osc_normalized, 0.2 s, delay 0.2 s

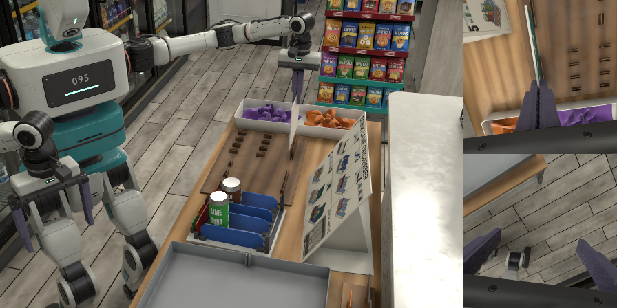R 518 -245 237, 0 0 -100, 0 -100 0, 128. L 373 632 234, 0 0 -100, -80 -60 0, 2. Base. Camera 1419 -470 968, -67 52 -53, 62 78 -1

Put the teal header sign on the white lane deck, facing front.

[0.000, 0.000, 0.000, 0.000, 0.000, 0.000, -1.00, 0.181, -0.222, 0.002, -0.007, -0.013, -0.012, 1.00, 0.000, 0.000, 0.000]
